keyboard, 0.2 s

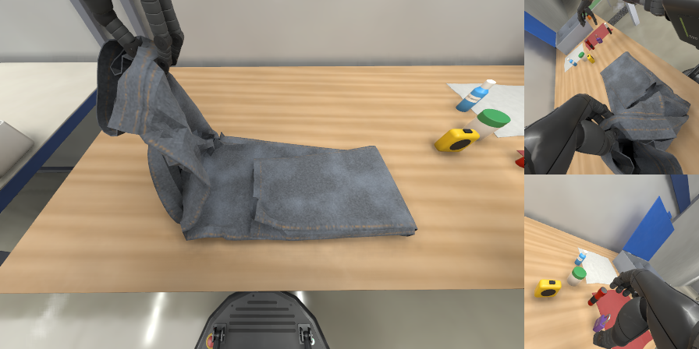R 526 148 170, 20 95 24, 61 -31 73, 78, tips 15 0 124, 21 93 126, 4 93 125, -13 93 122, -27 92 108. L -154 112 264, -11 99 -1, -99 -11 0, 0, tips 19 -47 121, 22 -63 126, 2 -58 125, -12 -53 122, -27 -54 109. Base. Head 0 38. Camera 349, 0 83 56, 100 0 0

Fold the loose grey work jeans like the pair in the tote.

R> a1 r1 L> a1 B 0 -1 0.0
